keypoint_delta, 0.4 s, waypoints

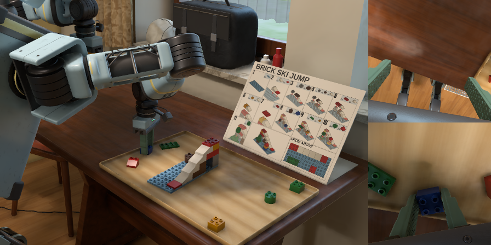R -111 688 1382, 0 100 0, -37 0 -93, 34. L -321 466 1524, 0 100 0, 80 0 -60, 110. Base. Camera 711, 1 39 92, 100 -2 0

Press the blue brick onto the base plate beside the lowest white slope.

R506498488487500468512500532 L500500500 B500500500
